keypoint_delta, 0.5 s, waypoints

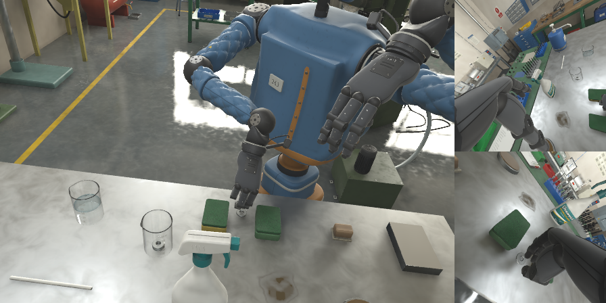R 96 656 680, -19 97 14, -9 12 -99, 15, tips 17 31 123, 25 63 125, 6 63 125, -13 40 66. L 237 299 495, 0 100 0, 77 0 64, 96, tips 17 13 122, 29 -106 123, 6 -107 125, -18 -107 121. Camera 698, 5 59 81, 100 -8 0

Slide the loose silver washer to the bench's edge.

R500498502500500504499501495t500500501i500500500m500500500r500500500 L500500500500500500500500500
